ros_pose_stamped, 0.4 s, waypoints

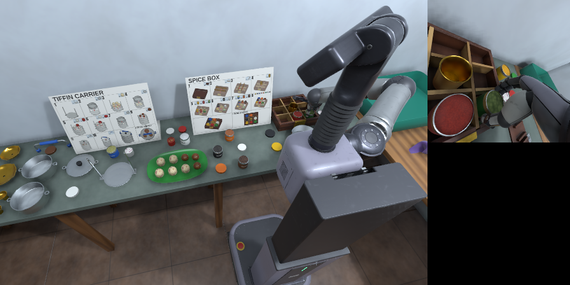R 498 -307 66, 0 0 -100, 65 -76 0, 51, tips 12 7 104, 20 71 105, 6 71 106, -8 34 55. Base. Camera -264 340 916, 62 -11 -78, -20 -98 -2
pose: {position: {x: 0.4977, y: -0.3075, z: 0.0663}, orientation: {x: 0.939, y: 0.344, z: 0.001, w: 0.001}}
gripper: {position: 0.0512}
thumb: {thumb_x: 0.0124, thumb_y: 0.0072, thumb_z: 0.1045}
index: {index_x: 0.0198, index_y: 0.0709, index_z: 0.1053}
middle: {middle_x: 0.0055, middle_y: 0.0710, middle_z: 0.1056}
ring: {ring_x: -0.0081, ring_y: 0.0337, ring_z: 0.0553}
base: {forward: 0.0000, left: 0.0000, turn_left: 0.000}

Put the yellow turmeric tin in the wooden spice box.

pose: {position: {x: 0.5118, y: -0.3225, z: 0.0980}, orientation: {x: 0.939, y: 0.344, z: 0.001, w: 0.001}}
gripper: {position: 0.0551}
thumb: {thumb_x: 0.0124, thumb_y: 0.0052, thumb_z: 0.1045}
index: {index_x: 0.0198, index_y: 0.0729, index_z: 0.1053}
middle: {middle_x: 0.0055, middle_y: 0.0730, middle_z: 0.1056}
ring: {ring_x: -0.0081, ring_y: 0.0337, ring_z: 0.0554}
base: {forward: -0.0001, left: 0.0000, turn_left: 0.000}
